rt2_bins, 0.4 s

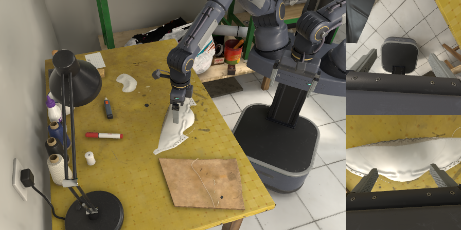R 576 -356 815, -1 0 -100, -97 -25 1, 110. L 446 -14 959, 0 0 -100, 0 -100 0, 110. Camera 1293 -9 1610, -61 -32 -72, -46 89 0

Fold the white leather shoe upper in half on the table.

0 128 128 98 128 128 128 0 128 128 128 128 128 128 0
